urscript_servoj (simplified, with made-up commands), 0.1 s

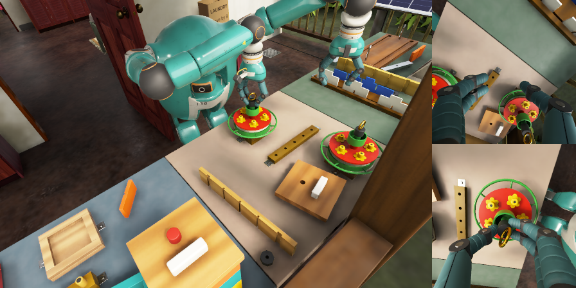R joints 129 35 -66 102 105 -99 -105, 395 52 146, 2 -1 -100, -93 -38 -2, 16, tips 0 -17 145, 12 15 146, -12 16 147. L joints 144 82 -100 94 -64 97 83, 507 300 191, -3 1 -100, 72 70 -2, 53, tips 0 36 145, 12 -35 147, -12 -35 147. Torso joints 376. Base. Camera 995 -331 654, -67 25 -70, 44 89 -10
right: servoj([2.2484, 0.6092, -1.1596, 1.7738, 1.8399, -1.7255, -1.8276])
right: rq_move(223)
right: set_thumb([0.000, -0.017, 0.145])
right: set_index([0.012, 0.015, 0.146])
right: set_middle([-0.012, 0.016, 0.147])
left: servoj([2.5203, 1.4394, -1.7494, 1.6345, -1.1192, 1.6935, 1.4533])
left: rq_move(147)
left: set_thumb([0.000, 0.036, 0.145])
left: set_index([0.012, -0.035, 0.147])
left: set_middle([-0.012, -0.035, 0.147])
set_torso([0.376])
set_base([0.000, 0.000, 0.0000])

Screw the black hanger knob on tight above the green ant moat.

right: servoj([2.2765, 0.6283, -1.2029, 1.7857, 1.8591, -1.6818, -1.3470])
right: rq_move(253)
right: set_thumb([0.000, -0.001, 0.139])
right: set_index([0.012, 0.005, 0.142])
right: set_middle([-0.012, 0.003, 0.142])
left: servoj([2.5184, 1.4393, -1.7500, 1.6352, -1.1195, 1.6917, 1.4533])
left: rq_move(146)
set_base([0.000, 0.000, -0.0001])
